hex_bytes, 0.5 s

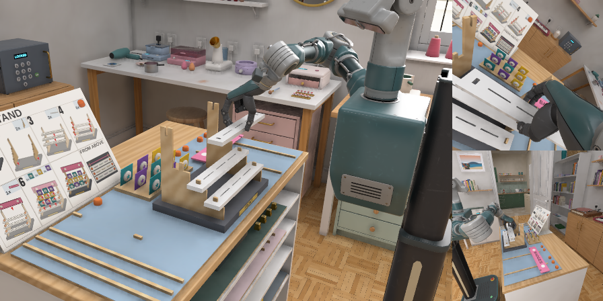R 53 421 1138, 1 100 -2, -88 2 48, 38, tips 14 21 124, 24 74 125, 6 74 125, -10 43 56, -22 42 51. Base. Camera 624, 2 40 92, 100 -4 0

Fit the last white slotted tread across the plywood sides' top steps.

C1EA0D8447F27817D9C328038117FF800800800800800800800800800800800800800800800
